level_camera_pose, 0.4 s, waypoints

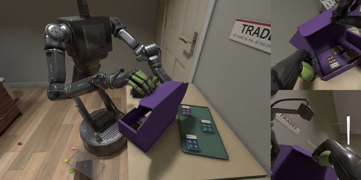R 56 271 407, 83 39 -40, 30 -91 -27, 0, tips 14 44 124, 21 53 126, 4 51 125, -12 50 122, -28 49 109. L 114 388 519, -14 98 -16, -74 0 67, 26, tips 15 -26 124, 21 -67 125, 4 -67 125, -12 -68 122, -28 -70 110. Base. Camera 481, 0 56 83, 100 0 0
R514568352583539460530409473000t500500500i500500500m500500500r500500500l500500500 L529597380486598484426500567026t500500500i500500500m500500500r500500500l500500500 B500500500

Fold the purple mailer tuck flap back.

R516576351586529457522405480000t502505498i499496498m500497499r500499500 L529598380486598485426500567028t499502501m500501500
